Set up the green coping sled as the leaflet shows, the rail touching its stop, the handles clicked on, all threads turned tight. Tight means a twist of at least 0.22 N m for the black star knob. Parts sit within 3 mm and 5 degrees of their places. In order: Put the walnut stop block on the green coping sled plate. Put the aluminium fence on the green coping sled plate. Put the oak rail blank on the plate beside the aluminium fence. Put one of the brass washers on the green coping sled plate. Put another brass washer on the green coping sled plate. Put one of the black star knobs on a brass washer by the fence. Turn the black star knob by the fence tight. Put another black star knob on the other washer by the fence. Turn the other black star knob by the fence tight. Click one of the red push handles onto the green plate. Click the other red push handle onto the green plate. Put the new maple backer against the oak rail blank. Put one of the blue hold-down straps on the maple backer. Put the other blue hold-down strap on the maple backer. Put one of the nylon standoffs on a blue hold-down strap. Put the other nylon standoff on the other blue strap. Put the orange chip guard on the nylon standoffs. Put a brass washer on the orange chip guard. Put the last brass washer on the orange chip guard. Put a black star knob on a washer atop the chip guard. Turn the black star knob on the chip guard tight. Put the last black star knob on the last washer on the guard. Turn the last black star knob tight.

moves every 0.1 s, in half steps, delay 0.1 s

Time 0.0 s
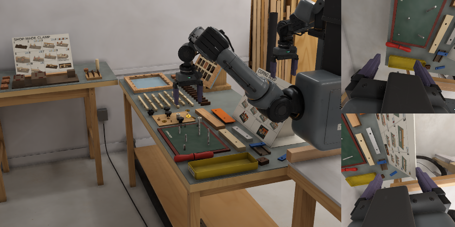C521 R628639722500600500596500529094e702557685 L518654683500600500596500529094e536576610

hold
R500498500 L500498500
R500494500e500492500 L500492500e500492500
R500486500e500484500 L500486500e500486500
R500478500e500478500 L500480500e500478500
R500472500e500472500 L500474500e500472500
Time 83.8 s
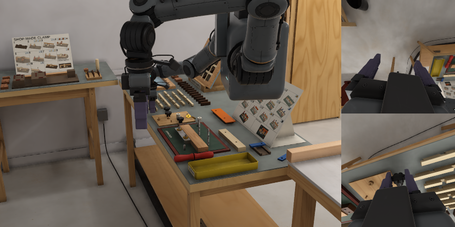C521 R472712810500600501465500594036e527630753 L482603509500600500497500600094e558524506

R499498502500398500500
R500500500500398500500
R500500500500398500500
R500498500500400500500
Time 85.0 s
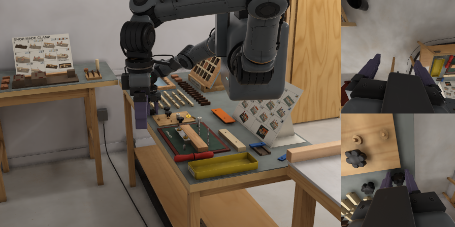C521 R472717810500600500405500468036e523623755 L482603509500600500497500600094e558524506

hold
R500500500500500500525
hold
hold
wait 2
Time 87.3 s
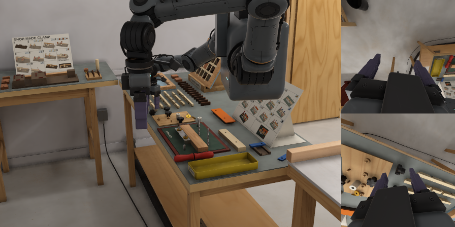C521 R472707810500600500437500578061e527627755 L482603509500600500497500600094e558524506

R502500501500600500500e505528482
R500500500500602500500
R499502497500602500500
R500500500500602500500
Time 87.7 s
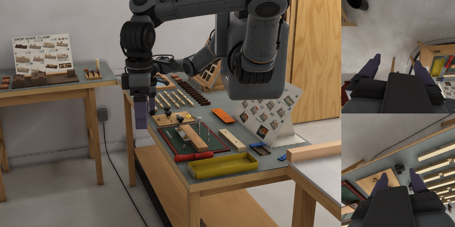C521 R472707810500600500511500599061e528633751 L482603509500600500497500600094e558524506

R500500500500600500500
R500500500500600500500
R500500500500598500500
R500500500503594499500
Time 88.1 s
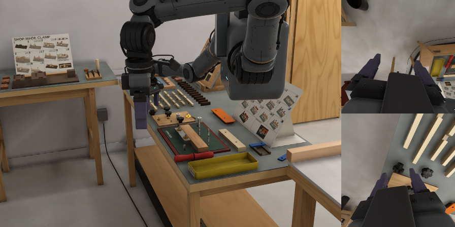C521 R472707810500600499577501563061e528640745 L482603509500600500497500600094e558524506

R500500500503572499500
R500500500500540500500
R499500502500514500500
hold
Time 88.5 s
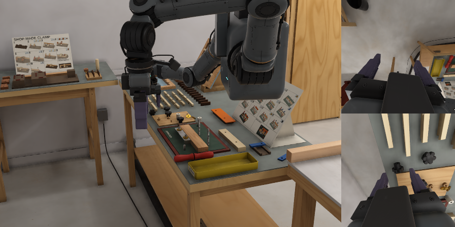C521 R472707810500600500595500531061e528642742 L482603509500600500497500600094e558524506

hold
R500500500500500500500
hold
R500496500 L500496500
R500482500e500484500 L500482500e500484500
R500466500e500466500 L500466500e500466500
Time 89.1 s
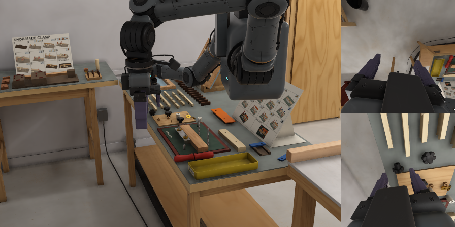C521 R472706810500600500595500531061e528641742 L482602509500600500497500600094e558523506

R499460502e500458500 L500460500e500458500
R500466500e500462500 L500466500e499464497
R501476498e500474500 L500476500e498476499
Re500490500
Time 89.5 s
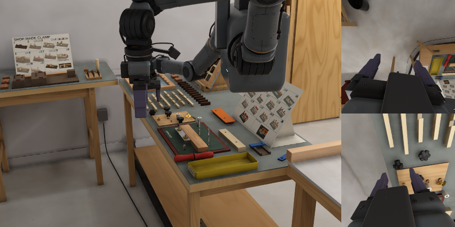C521 R472698810500600500595500532061e528633742 L482594509500600500497500600094e558515506

hold
hold
hold
hold
R512506507500512500497
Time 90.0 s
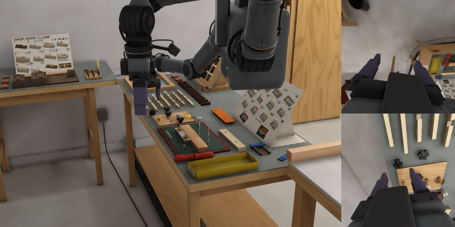C521 R472697810500600500595500532061e528633742 L482593509500600500497500600094e558515506

R526512515500524500500
R536518522500530500500
R541518525500534500500
R543518526502538501500
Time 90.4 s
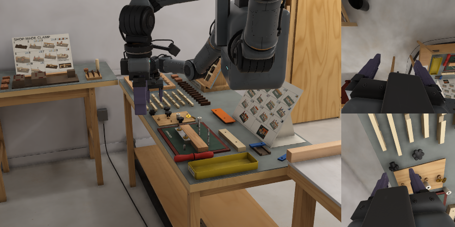C521 R478700814500600500599500513058e531634743 L482593509500600500497500600094e558515506

R542520523502538501500
R542520523500536500500
R541518525500536500500
R536516522501532498500
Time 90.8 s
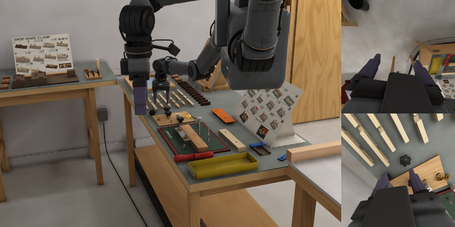C521 R488704819500600500599500485058e535634744 L482593509500600500497500600094e558515506

R527512517501524498500
R515506511500514500500
R507502504500506500500
hold
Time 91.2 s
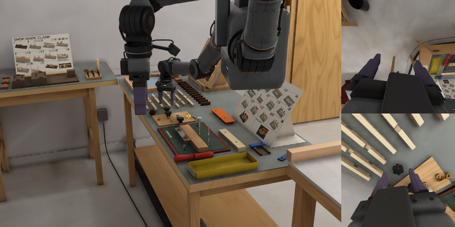C521 R493707822500600500595500469058e536634745 L482593509500600500497500600094e558515506

R500502500
hold
hold
R498510499
